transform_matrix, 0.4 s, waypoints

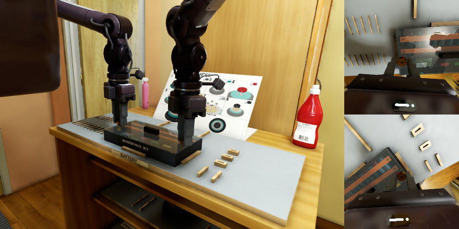R 425 -129 70, 0 0 -100, -50 -87 0, 24. L 422 123 71, 0 0 -100, -14 -99 0, 30. Base. Camera -25 -410 280, 78 57 -26, 59 -80 3
right matrix: 0.868 -0.497 -0.003 0.425 -0.497 -0.868 -0.003 -0.129 -0.001 0.004 -1.000 0.070; gripper: 0.024
left matrix: 0.990 -0.138 -0.001 0.422 -0.138 -0.990 0.001 0.123 -0.001 -0.001 -1.000 0.071; gripper: 0.030
base: 0.000 0.000 0.000

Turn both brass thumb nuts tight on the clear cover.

right matrix: 0.840 -0.543 -0.004 0.425 -0.543 -0.840 -0.002 -0.129 -0.003 0.004 -1.000 0.070; gripper: 0.000
left matrix: 0.982 -0.190 -0.002 0.422 -0.190 -0.982 -0.001 0.122 -0.001 0.001 -1.000 0.070; gripper: 0.000
